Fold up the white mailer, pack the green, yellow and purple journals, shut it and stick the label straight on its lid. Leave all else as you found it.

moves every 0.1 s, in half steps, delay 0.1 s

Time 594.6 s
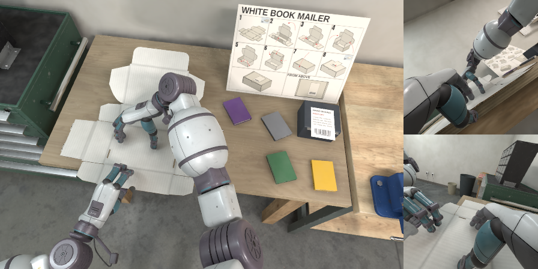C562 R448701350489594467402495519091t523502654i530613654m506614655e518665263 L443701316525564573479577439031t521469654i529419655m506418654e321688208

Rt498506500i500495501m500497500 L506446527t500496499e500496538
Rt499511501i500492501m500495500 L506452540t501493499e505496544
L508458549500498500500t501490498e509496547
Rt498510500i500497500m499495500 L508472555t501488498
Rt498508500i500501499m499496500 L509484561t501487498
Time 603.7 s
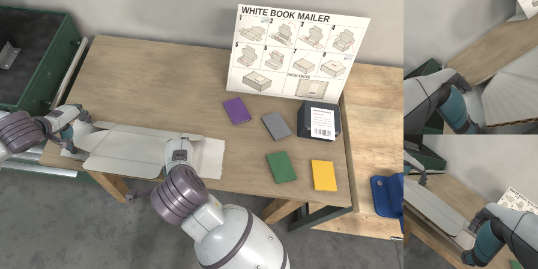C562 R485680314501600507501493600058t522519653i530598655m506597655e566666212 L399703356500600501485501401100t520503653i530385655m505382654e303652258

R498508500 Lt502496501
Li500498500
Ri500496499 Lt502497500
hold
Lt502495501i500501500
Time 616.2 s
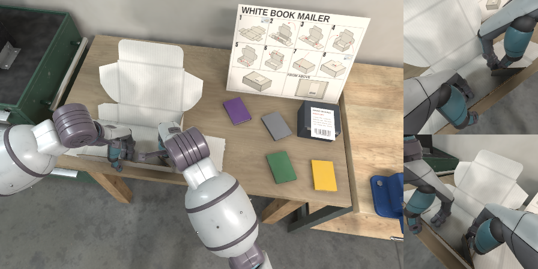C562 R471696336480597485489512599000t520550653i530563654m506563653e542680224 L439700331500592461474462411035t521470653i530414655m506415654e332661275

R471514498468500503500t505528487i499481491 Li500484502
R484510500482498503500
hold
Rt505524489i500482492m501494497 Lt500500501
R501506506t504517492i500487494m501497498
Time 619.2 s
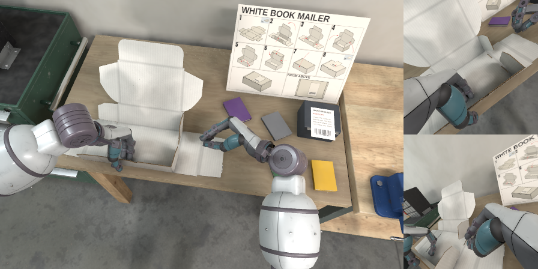C562 R507685343412548494493500600000t519549651i532565655m505565655e545683209 L440700331500592461474463411035t521469653i530414655m506415654e332661275

Rt502513495i499491496m501495497 Lt500499500
Rt504524490i498483492m501491495
R501506506500502500500t504524491
Rt502514495i498490496m501496498
Rt501504498i497496498m501498499 Lt501500500
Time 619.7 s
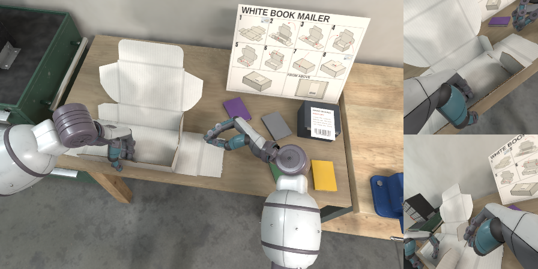C562 R508685343410544494493499600000t520558648i535560653m505562653e544684210 L440700331500592461474463411035t521469653i530414655m506415654e332661275

Rt500488504i498509503m499515503 Li500487501
Rt499443505i501544505m497555502
Rt499409490i502579493m496592485 Lt500500499
Rt499418481i503586476m501576478
Rt501449476i498557474
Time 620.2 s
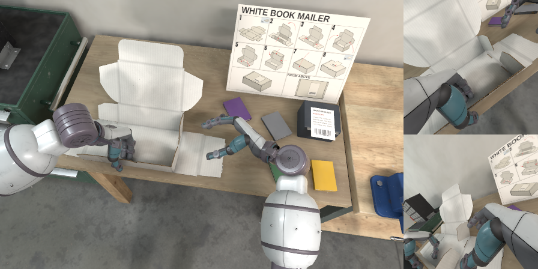C562 R508685343410544494493499600119t518475646i536636649m502647644e544684210 L440701331500592461474463411035t522470653i530414655m506415654e332661275

Ri496527482m503510490
Rt502493493i495507493m501505494
Rt501498497 Lt500500501
R499510508t501501499i499493505m501499501 Lt500502501i500491501m499474505
R481534523498498500500t501505502m501495505 Lt500497500i500501500m500494502
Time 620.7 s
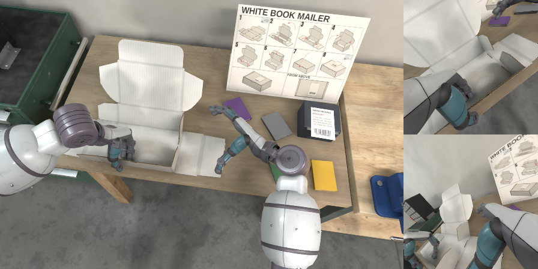C562 R508685343410544494493499600119t520455630i531661631m505660632e544684210 L440701331500592461474463411036t522470653i530414655m506415654e332661275

R458564541t501505503 Lt501492498i500505499m500501500
R436570544498500500500t501505504i499497501m500497503 Li500505499m500501500
R426560533t500502501i499497501m500499500 Lt500495499i500502500m500499501
R426542517i499499500m500499501 Lt499499500i500498501
R428530505t500501500m500499500 Lt499501501i500496502m500494504
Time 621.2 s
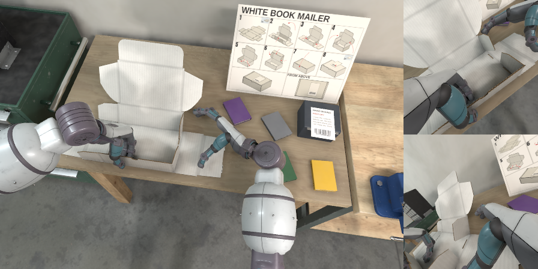C562 R494699352410543493492501600119t521461634i530653637m506654637e536687216 L440702333500592461473462411022t522465652i530423652m506423650e333661275

R444518490t500503502i500497501m500498501 Lt499502501
R460512476t500506505i500495503m500497501 Li500496502
R473506466500506500500t500508505i500493503m500496501 Lm500496503
R476500465500512500500t500499500i500503499m500502500
R471494472500522500500i501505497m500503499e474526437
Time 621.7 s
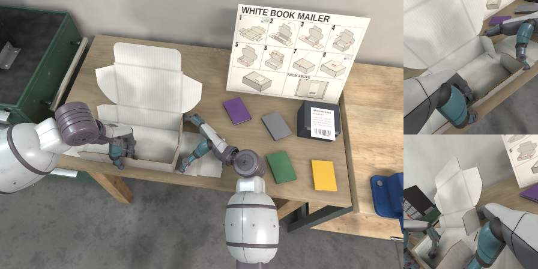C562 R481702346410544497497500600119t521467638i529649639m506651638e529692207 L440702332500592461473462411024t521467653i530423653m506423651e333661275

R467488483500530500500t500495499m500502500
R475490494500522500500t500502504i501501500m500496504
R492494499t500506506i501499501m500492507
R501498504t502501500m500490508
R503500506t503499498i500499500m500489508
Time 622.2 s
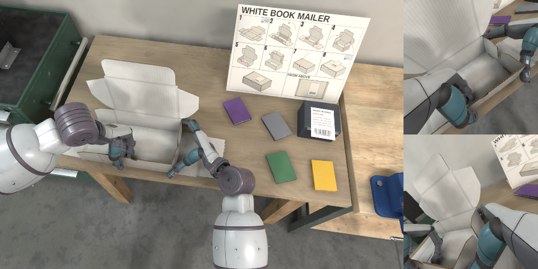C562 R477699343411544510511500599119t519463638i530655636m506646644e524696199 L440702332500592461473462411024t521467653i530423653m506423651e333661275

R503500506t503505502i500496502m500500498
R503500504t501507505m500504496
Rt500509506i500495503m500503496 L497516490
Rt500506505i500497502m500499500 L497504490
Rm500498501 L497502492t500501500i500493501m499492503
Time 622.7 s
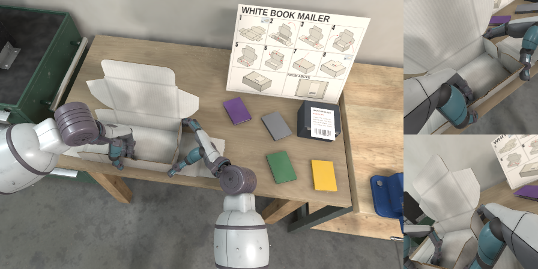C562 R478699344411544510511500599119t520466639i530650638m506646643e525696199 L439701331500592460473461412026t521467653i530421654m506421653e332661275

Lt500502500i500493501m499493502
Li500493501m499492502
Li500494501m500492502
R502508500t500503501i500498501m500498500 L500508498i500494501
R500512502i501498502m501498501 Lm500492502
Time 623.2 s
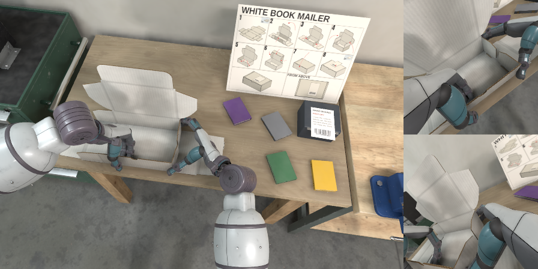C562 R478699344411544510511500599119t520468641i530649639m506646644e525695199 L439701331500591459473460412033t521469653i530416654m506417653e332661275

R500512502t499504502i501497502m501497501
Rt498506503i500496502m500496502 Lm500492502
Rt498507503i500496502 Li501495501m500492503
Rt498508503m499496502
Rt498508504i500497502m500495502
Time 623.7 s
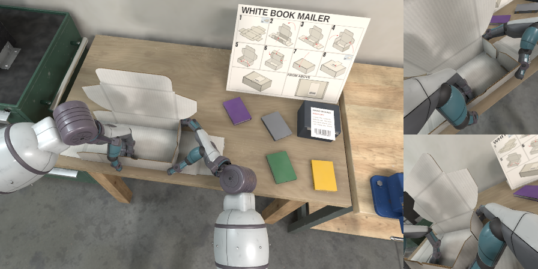C562 R478699344411544510512500599119t520470642i531646641m506644645e525695199 L439700331500591459474460412034t521469653i530415654m506416654e333661275

Rt498509504i500497502m500494502 Lm500492503
Rt498510504i500496502m500494502
Rt498511505i500497502m499493503 Lm499491503
Rt498511505i500496502m499492503 L500502498502500498500t500504500i500492501m499488503
Rt498512505i499495503m499491503 L495480491510498497500t500507501i500488501m499483503
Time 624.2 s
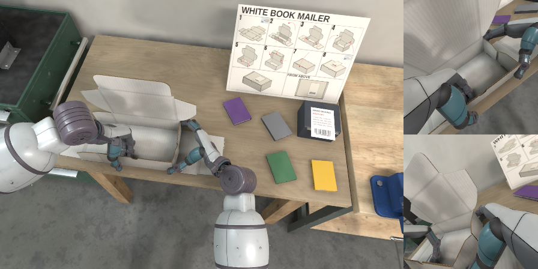C562 R478699344411544511512500599119t520472643i531644643m507643646e525695199 L439700331500592460473461412037t521470653i530412655m506414655e332661275

Rt498514505i499494503m499490503 L492452485519496493500t500507500i500488500m500482501
Rt497515505 L492424485529498492500i500497499m500494499e455484487
Rt497516506i499494503m499489504 L494414487535500491500i500503499m501505498e458480488
L495420497535500491500m501508499e464484487
Rt498517505i500492503m500488503 L493436509535498491500i500503500m500506499e470488486
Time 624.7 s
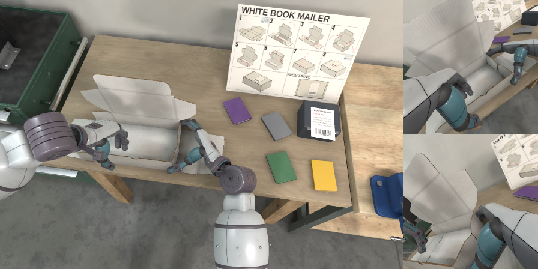C562 R478699345411544511512500599119t520473644i530644644m507643647e525696199 L438684329507598482473485405053t521477653i530405654m506402655e324658272

L490454528535496493500
R498508500498500500500t498518506i500491503m499487503 L488466540536496495500
L489470546538496494500m500501500
Rt497519506i499490504m499485503 L487474550538496494500
L486480557538496496500
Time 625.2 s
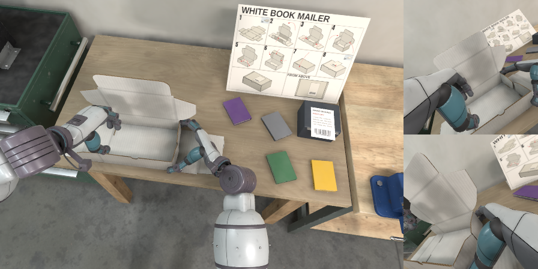C562 R478699344411544511512500599119t520474644i531643644m507644647e524696199 L435671339514598516477519405050t521477653i530407654m506407654e317656269

Rt497521507i499490504 L490484566536496495500
L493490576531498493500e497506490
Rt498523507i499488504m499484503 L497498583529498494500e503506495
L499502587528498496500e510510498
L499506575521500495500
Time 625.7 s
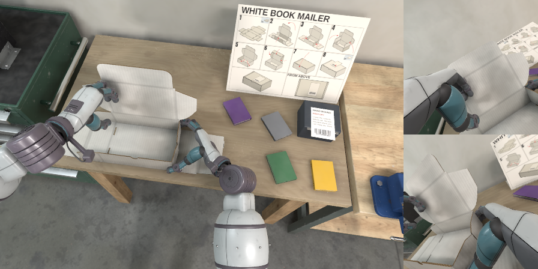C562 R478699345411544511512500599119t520473644i531643644m507643647e525696199 L434667359517588544480547414049t521477653i530407654m506408654e315657266

Rt497524508m499484504 L500504542m500498500
L490502503498500500500m500497500
Rt495524507 L467498467481500505500
L445498444469500507500m500497501
L436500437462500506500
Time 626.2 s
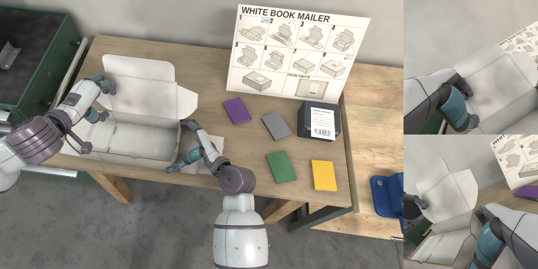C562 R478699345411544512513500599119t521473644i531643644m507643647e524696199 L429667362517589542480545413050t521477653i530407654m506407654e314657266

L432510452460502504500t500498500i500502500m500502500e438444491
L421524488461504496500t500496500i500505500m500505500e433440484
Ri499489504m499482504 L412536521464506487500t500496500m500506499
L405546543467508483500t500496500i500505500m500505500
L409548552470508478500t500497500i500504500m500505500
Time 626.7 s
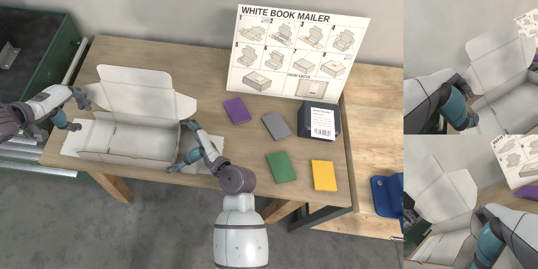C562 R478699345411544511512500599119t520474644i531643644m507643647e524696199 L409673356521597511477516404042t521473653i530411654m506411654e298643261

L414550562472508478500t500497500i500505500m500504500
L434552571476508477500t500497500i500504500m500505500
L472554581483506480500t500496500i500504500m500505500
L507558588489504483500i500505500m500505500
L530556591494504487500t500496500m500505500
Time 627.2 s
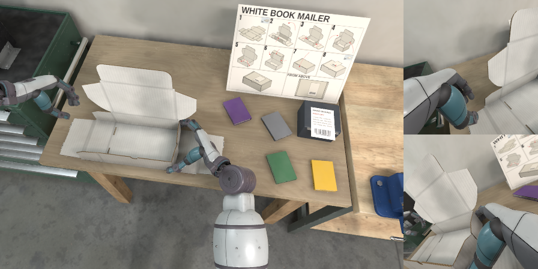C562 R478699345411544511512500599119t520474644i531643644m507643647e524696199 L395688375540591488471500404029t521468653i530419655m506419654e299641264

L548552578498504486500t500496500i500505500m500505500
Ri500490504 L570546546503502481500t500496500i500505500m500505500
L572538519506500483500t500496500i500505500m500505500e546538511
L543522504504498489500t500496500i500505500m500505500
Lt500496500i500505500m500505500
